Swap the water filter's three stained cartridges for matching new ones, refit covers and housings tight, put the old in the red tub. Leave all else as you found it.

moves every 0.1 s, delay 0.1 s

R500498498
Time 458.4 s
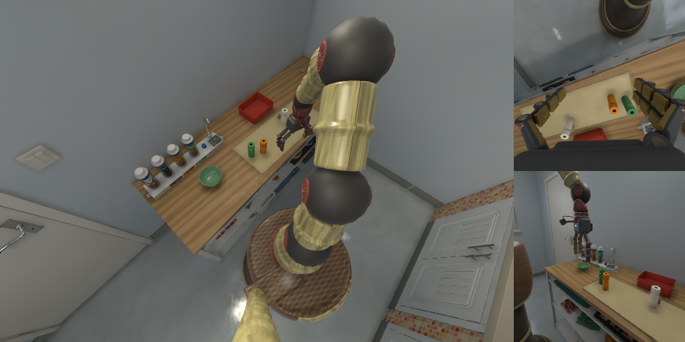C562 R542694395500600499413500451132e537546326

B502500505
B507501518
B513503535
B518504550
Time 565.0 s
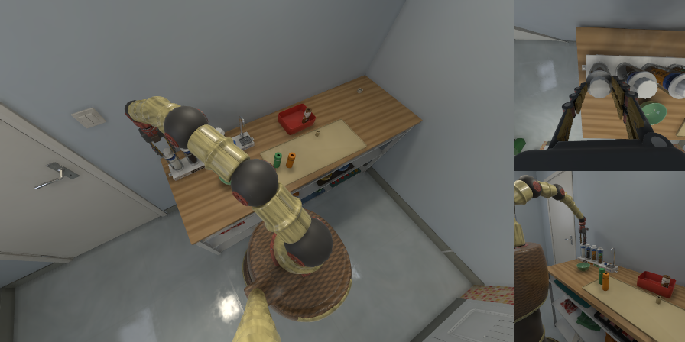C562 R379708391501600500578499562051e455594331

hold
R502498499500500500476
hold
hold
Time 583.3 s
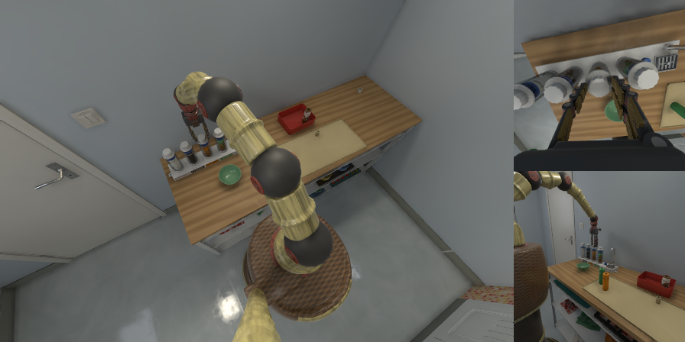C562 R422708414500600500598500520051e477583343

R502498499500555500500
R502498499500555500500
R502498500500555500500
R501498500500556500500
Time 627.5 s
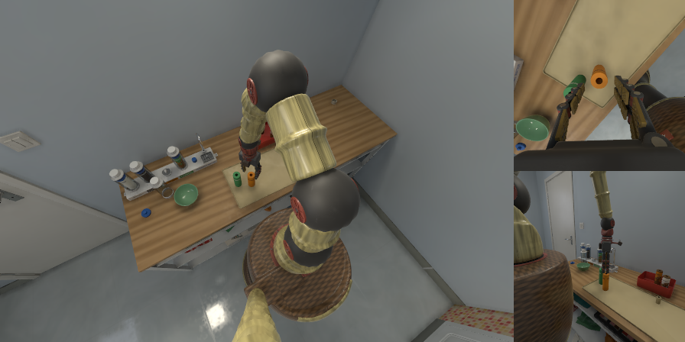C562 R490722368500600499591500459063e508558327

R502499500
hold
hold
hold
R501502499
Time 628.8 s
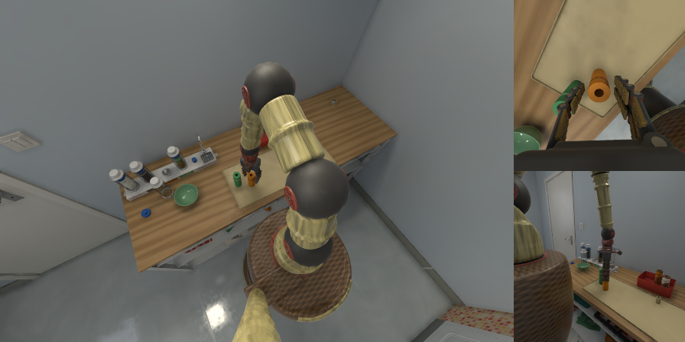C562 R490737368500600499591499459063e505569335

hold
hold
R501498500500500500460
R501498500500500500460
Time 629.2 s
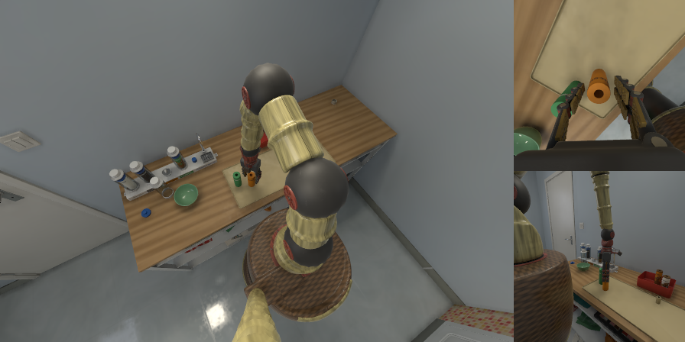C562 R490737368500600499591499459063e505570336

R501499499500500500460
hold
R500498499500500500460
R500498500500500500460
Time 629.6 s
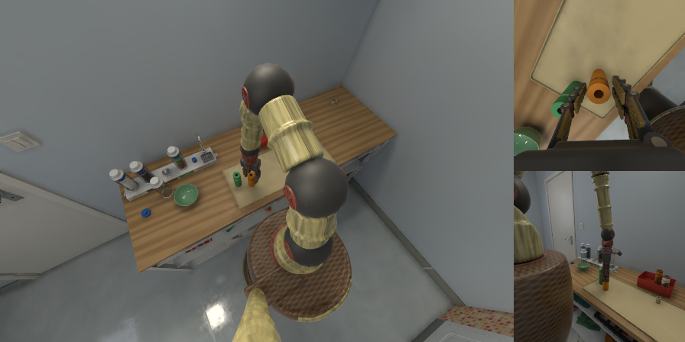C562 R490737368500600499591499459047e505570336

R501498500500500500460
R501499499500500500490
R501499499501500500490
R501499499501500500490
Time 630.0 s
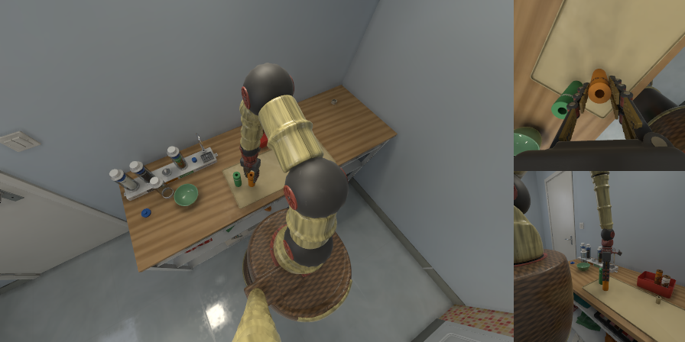C562 R490737368501600500591499459040e505570335

R501499499500500500500
hold
hold
hold
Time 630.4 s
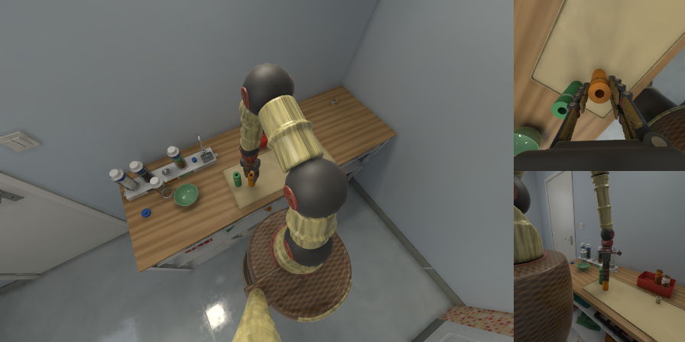C562 R490737368501600500591499459039e505570335

R501494499
R501487499500499500500
R501476500500497500500
R501466500500496500500
R499455501500495500500
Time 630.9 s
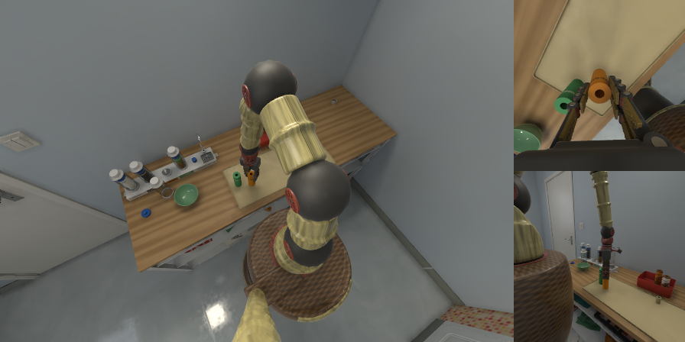C562 R490730368501600500592499461039e507562330

R496449503500494500500
R488449508500492500500
R479453512499491500500
R467462514499489500500
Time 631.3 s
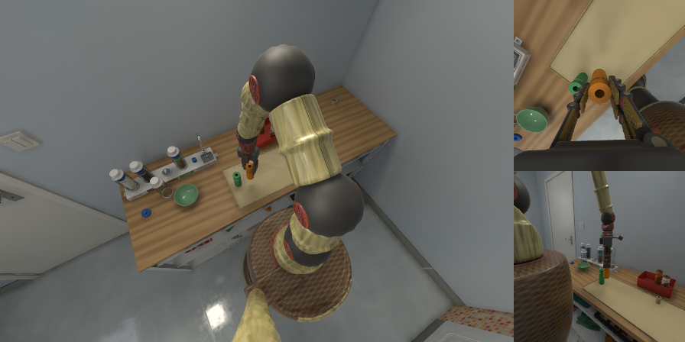C562 R486709371501600501596499471039e509550320

R458472514499486500500
R451482510500485500500
R447489505500484501500
R446494500500484501500
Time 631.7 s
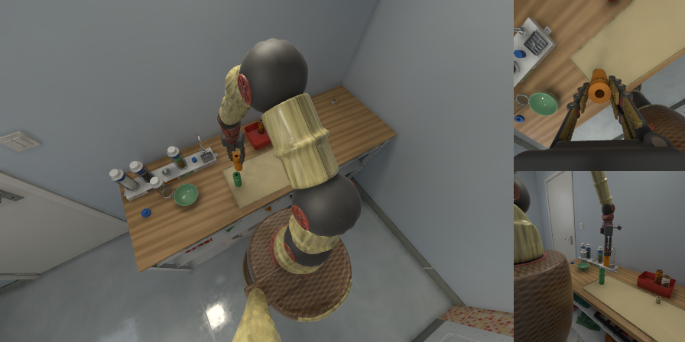C562 R467699376502600500600498491039e501550318

R447498497500484502500
R447501495500484502500
R447503494500485501500
R447505493500485501500
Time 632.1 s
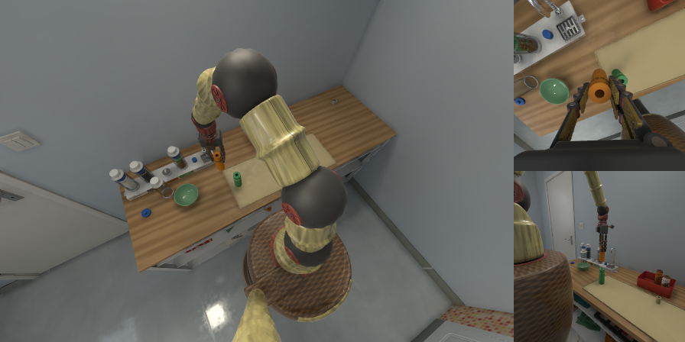C562 R443699375502600500599498516039e489556319

R447506492500485501500
R447506491500485502500
R448507491500486502500
R448508492500487501500
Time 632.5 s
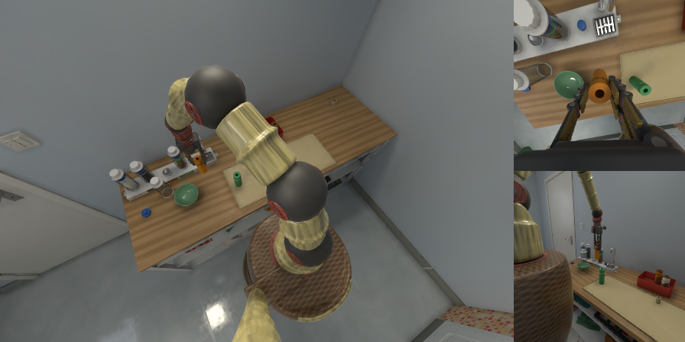C562 R420702371502600500593499537039e476563319

R448509493500487501500
R447509496501488502500
R448509499501488502500
R449510503500489501500
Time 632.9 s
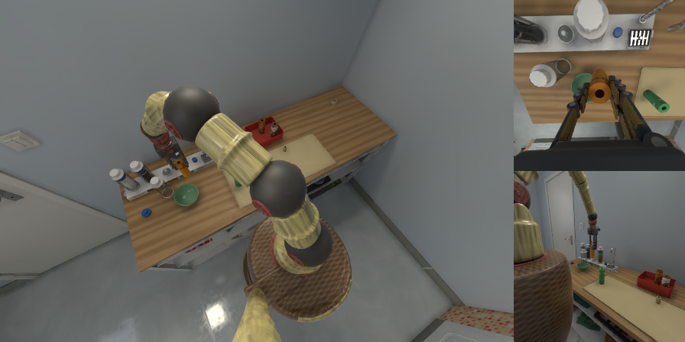C562 R397707369501600500584499554039e463575320

R449511507500490501500
R451511514500492502500
R456511520500493502500
R466509523501495501500
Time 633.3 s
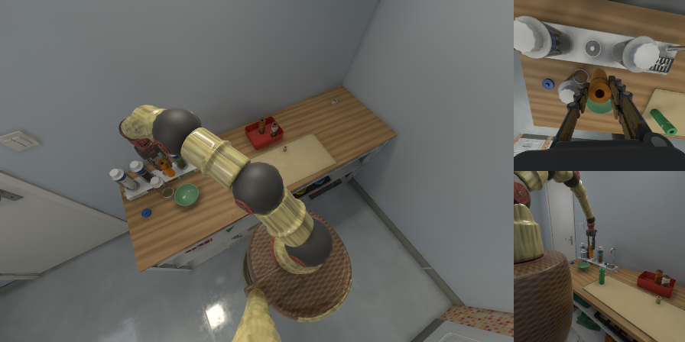C562 R374712373502600500575499566039e451594324

R476506523501497501500
R486503518
R495500512
R500498506
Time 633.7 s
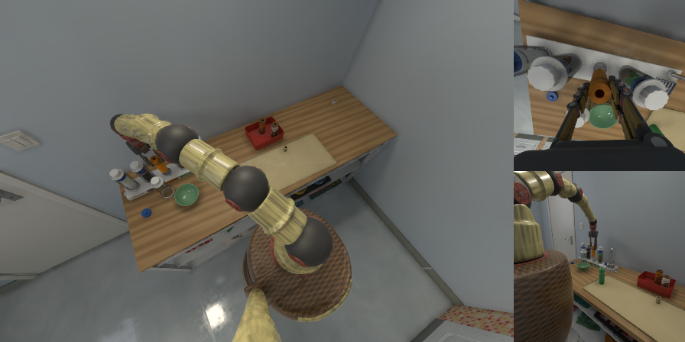C562 R364716381501600500572499569039e447607327

hold
hold
hold
hold
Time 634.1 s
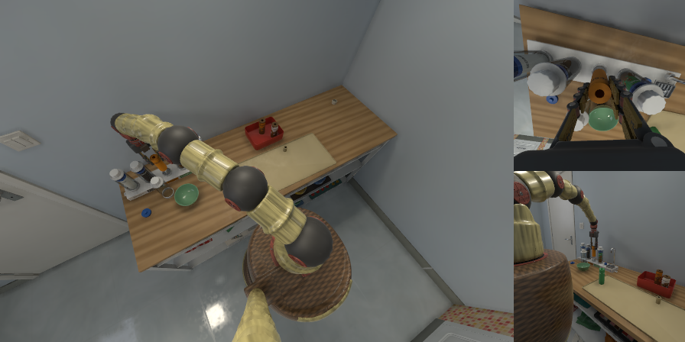C562 R364716382501600500572499569039e446608328

hold
R503497500500499501500
hold
R504497499500500500500
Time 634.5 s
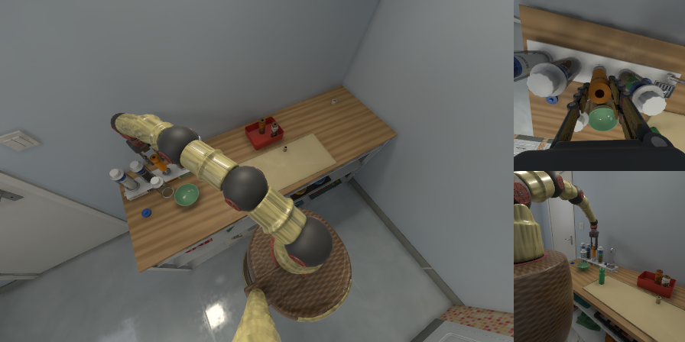C562 R364716383500600500572500570039e447607328

hold
hold
hold
R502503499
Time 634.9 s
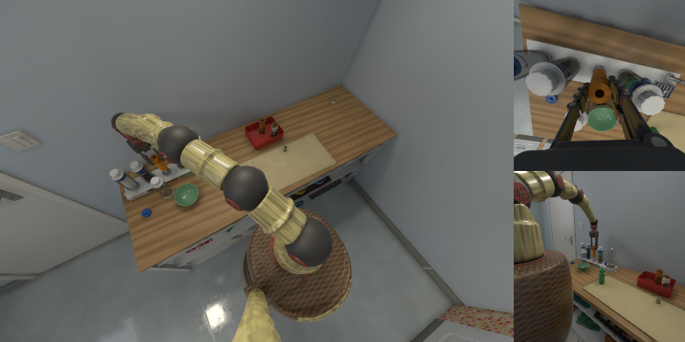C562 R364716382501600500572499569039e447608328

R502509499
R503517498
R502520499
R502518499
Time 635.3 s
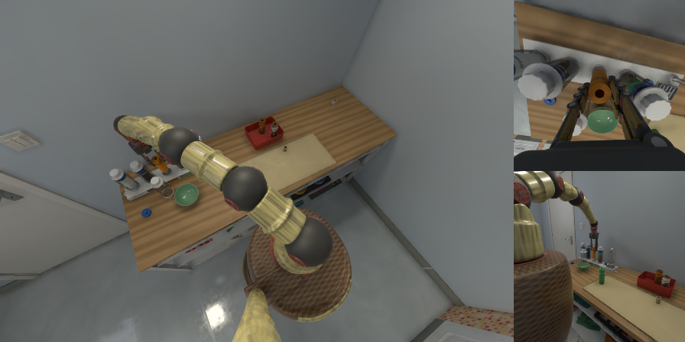C562 R364722382501600500572499569039e446612328

R502512499
R502504499
R503500499
hold
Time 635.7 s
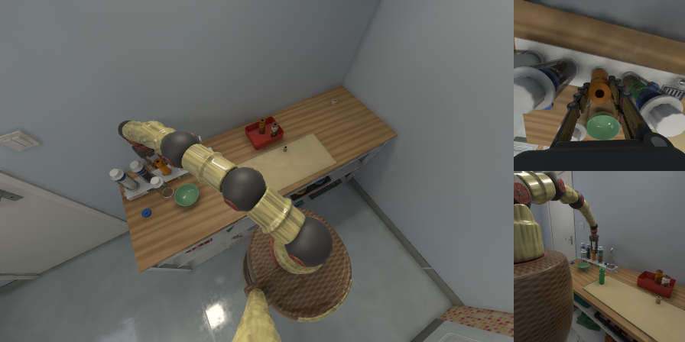C562 R364727382500600500572499569039e445615329

hold
R503500499500500500518
hold
hold
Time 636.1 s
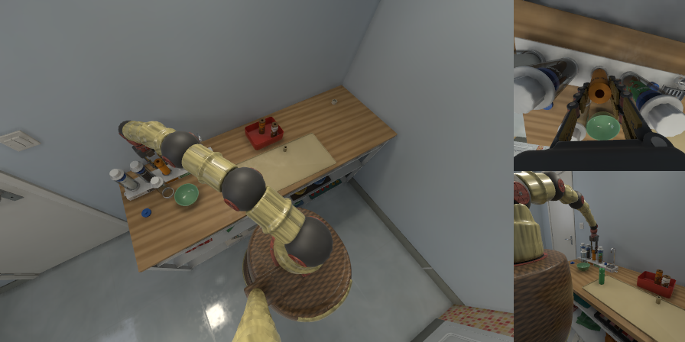C562 R364727383500600500572500569039e445615329

hold
hold
hold
hold
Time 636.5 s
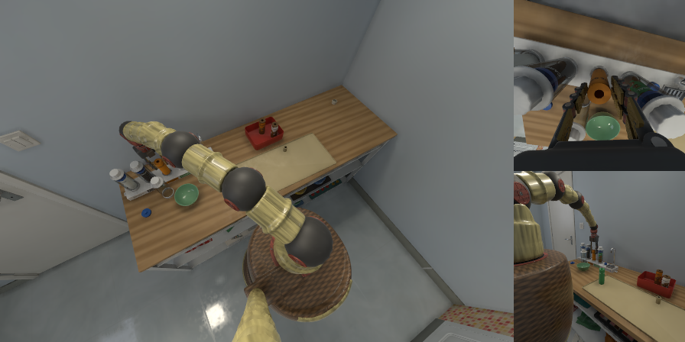C562 R364727382501600500572499569058e446615329

hold
hold
hold
R501493499500500500510
R502487499
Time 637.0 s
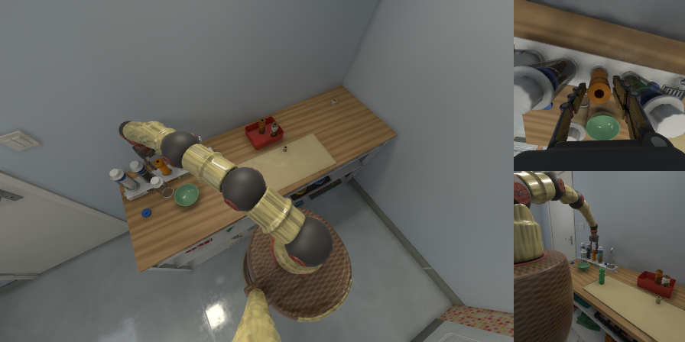C562 R364727382501600500572499569057e445614329

R502476499
R503466498
R502458496
R503457491
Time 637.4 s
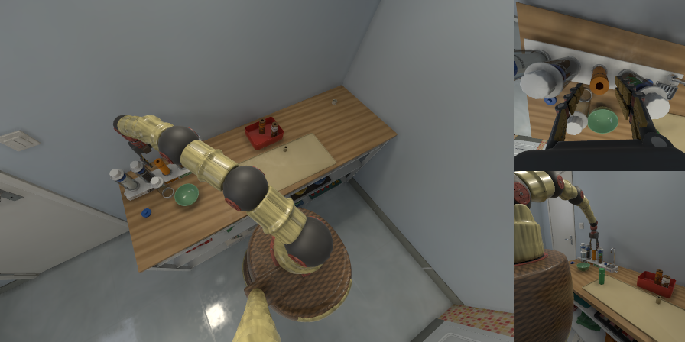C562 R364714382500600500572499569067e447605327

R502462481500498500500
R500470470500496500500
R493479459500494499500
R486487453500493499500
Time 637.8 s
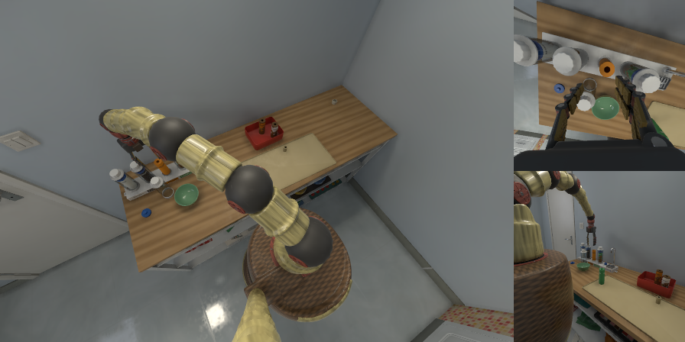C562 R363701370500600501568499573067e448592320

R478498452499493500500
R474506455499493500500
R474518460499493500500
R475525464500494500500
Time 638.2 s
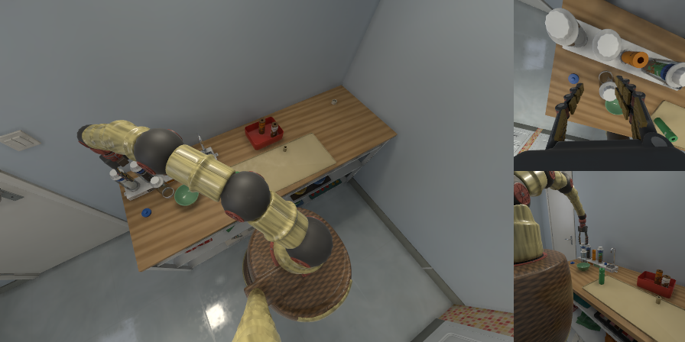C562 R352704351501600501560499580067e442595311

R481534466500495500500
R486539468500495501500
R492543471500496501500
R497544473500497501500
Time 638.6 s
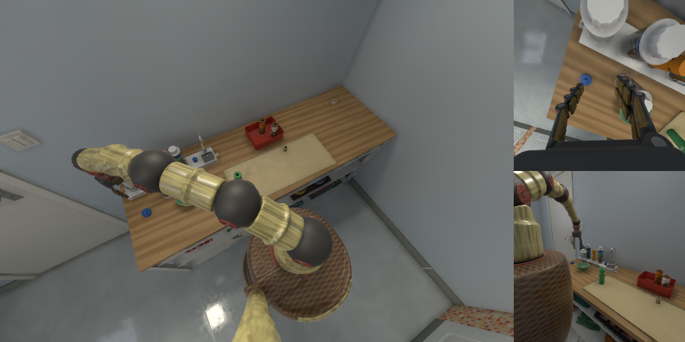C562 R345722337502600501554498584067e435608305

R501545474499497501500
R503544475499497501500
R504538479500497501500
R505530483
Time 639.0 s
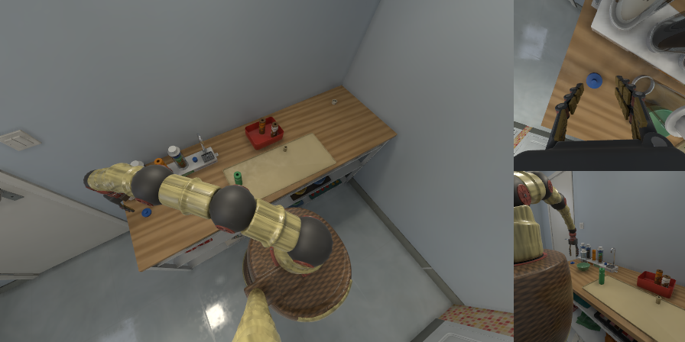C562 R345741327501600500550499587067e432618301

R505519489500499501500
R505511493
R503502497
hold
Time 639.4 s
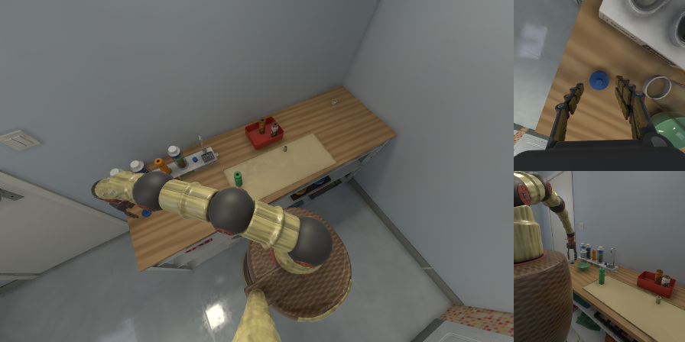C562 R346748324501600500549499587067e432621299

hold
R501498499
hold
R502502499
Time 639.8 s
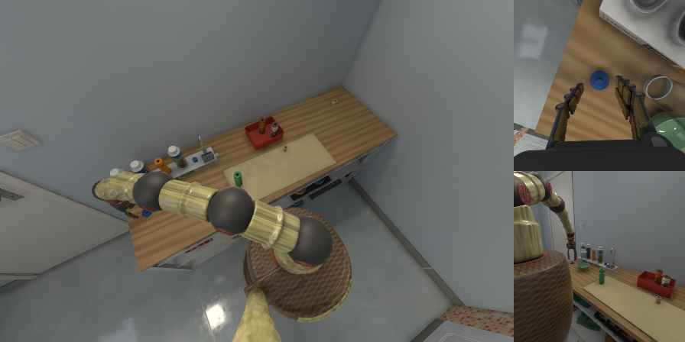C562 R346748323501600500549499587067e432621299

R502506500
R503514500
R502519499
R502517499
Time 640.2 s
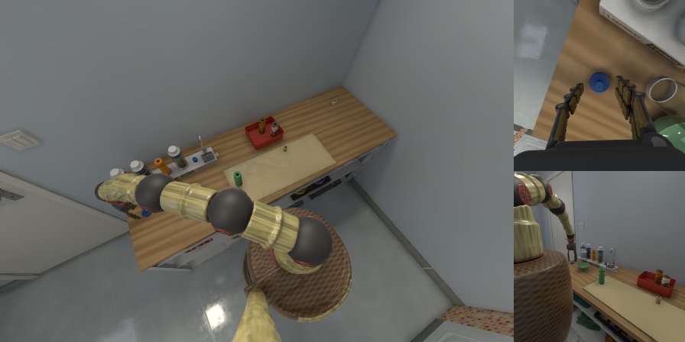C562 R346754323501600500549499587067e431627299

R501509499
R502502500
hold
hold
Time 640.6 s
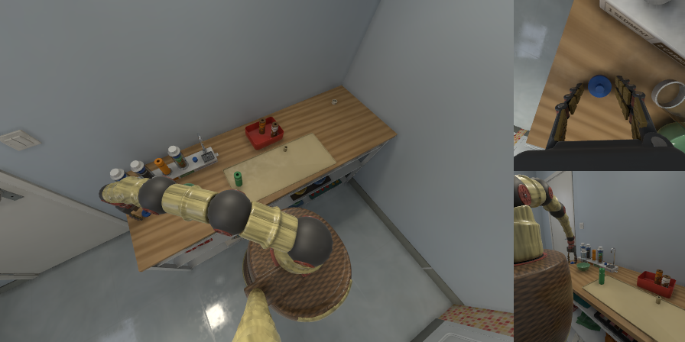C562 R346757323501600500549499587067e431629300

R502498499500500500460
R502498499500500500460
R501498499500500500460
hold
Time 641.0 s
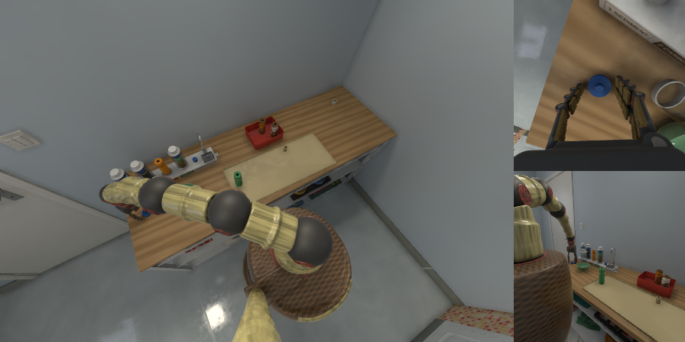C562 R346757323501600500549499587064e431629299

R502498499500500501460
R502497500500500501460
R503497500500500500460
R502497500500500500490
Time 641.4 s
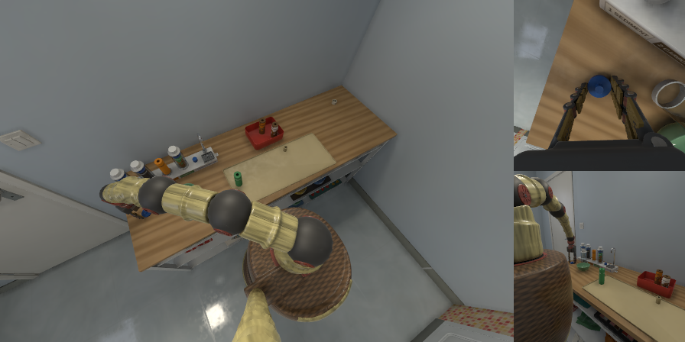C562 R346757323500600500549500587048e431629300

R502498499500500500490
R501498499500500500490
R502498499
hold
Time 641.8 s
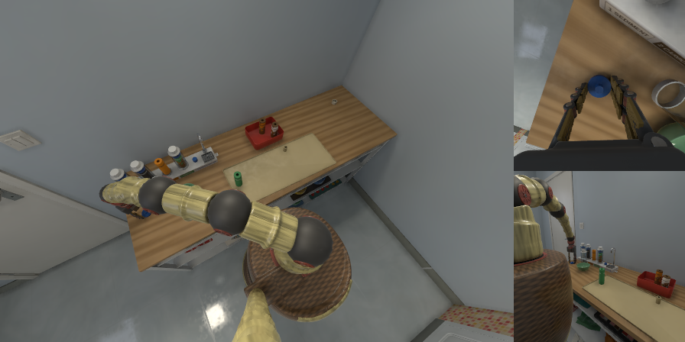C562 R346758323501600500549500587048e431629299

hold
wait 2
R502493500
R502488500
R501482500501500501500
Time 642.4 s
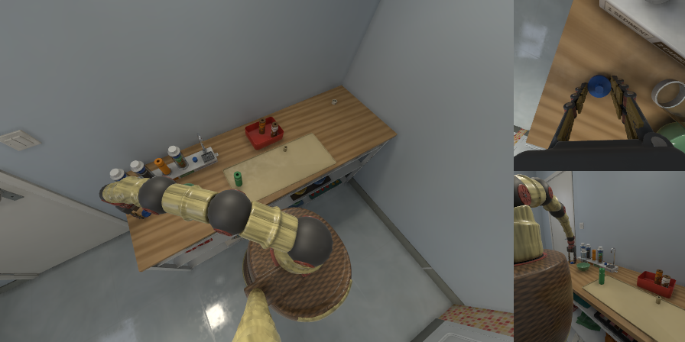C562 R346756323500600500549500587048e431627300

R501478501501501502500
R501470505502501502500
R501463510502502503500
R499457517502503503500
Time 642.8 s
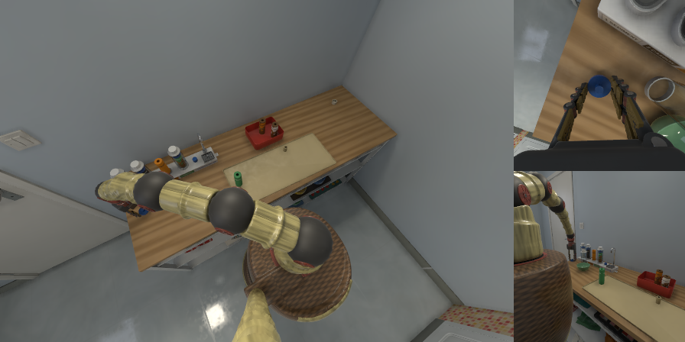C562 R346746325497600502550499586048e433616300

R499454522502504503500
R500454527502505503500
R502454529502505503500
R505456530502505503500
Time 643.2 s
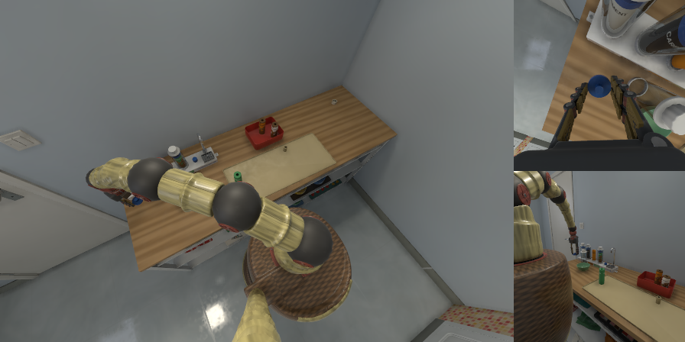C562 R345727336492600506556500583048e438603303

R509458531503505503500
R516461532503506503500
R522465533504507504500
R528474534504507504500
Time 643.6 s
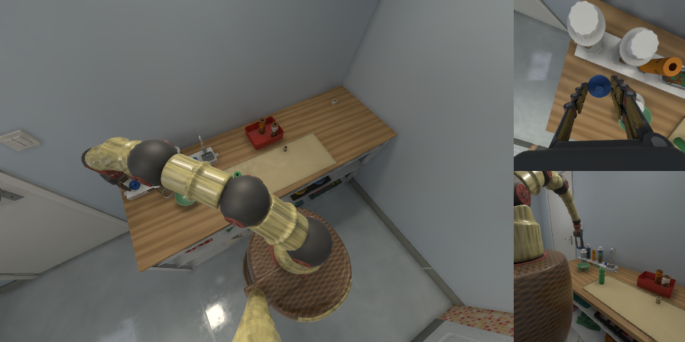C562 R349710349488599510563500578048e446589308

R532483536504507504500
R529493537504507504500
R523499536503507503500
R517505536502507501500
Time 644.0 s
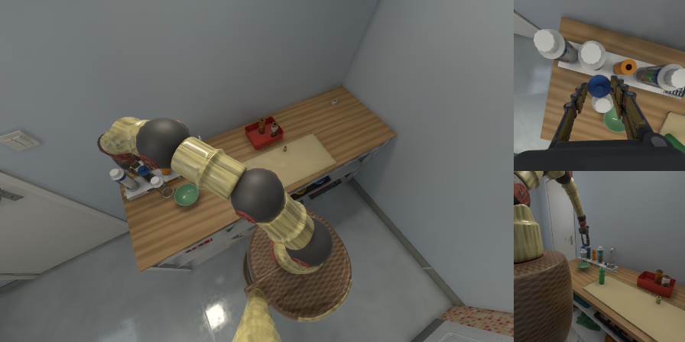C562 R360705365483597517571500571048e453582313

R513509536501507500500
R509512529501505500500
R506512521501503500500
R504510510
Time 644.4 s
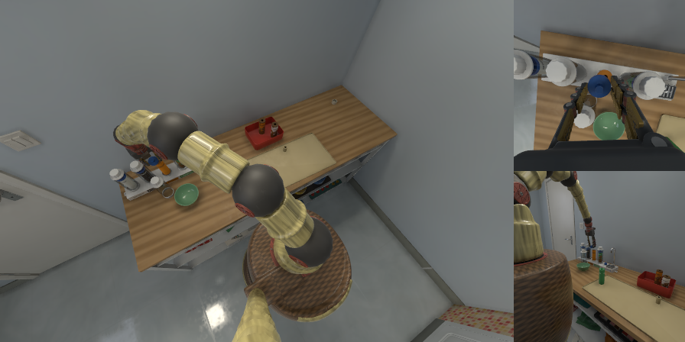C562 R365710379484597519576499564048e453588319

R503508502
R502503499
R502500498
hold
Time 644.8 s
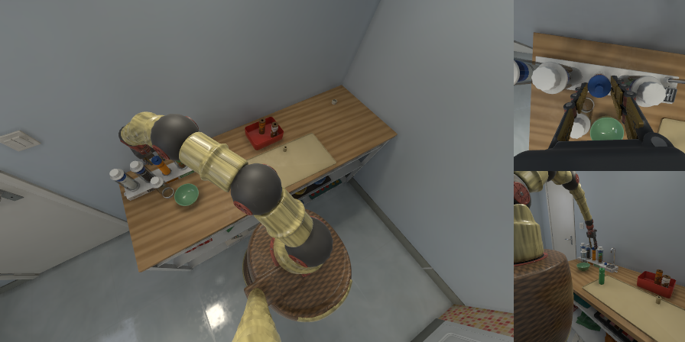C562 R365714381484597520577499564048e453590320

hold
R502502500
R501505501
R499504503500501501500
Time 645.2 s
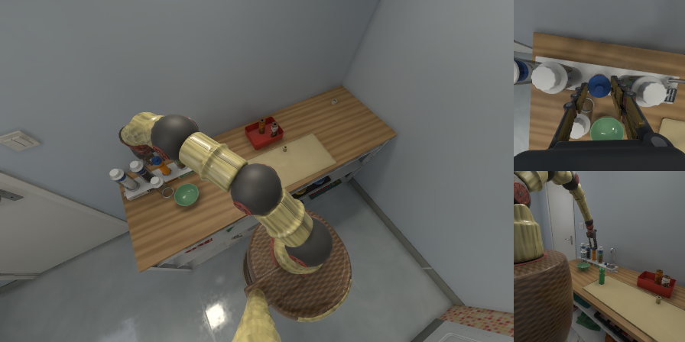C562 R365715381485597520577499564048e452591321

R498500504
R499499503499500499500
R501501500497499497500
R501503500494500496500
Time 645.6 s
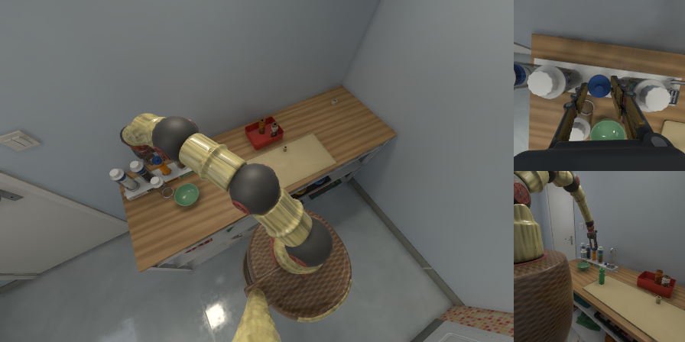C562 R364716383486597519577499563048e451594322

R500502501492500494500
R500502501489500491500
R501503500488500490500
R502502500492500494500
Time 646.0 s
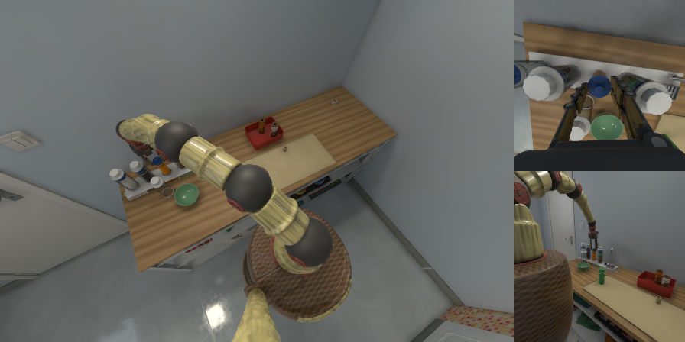C562 R363718383497600505577499563048e446608328

hold
hold
hold
hold
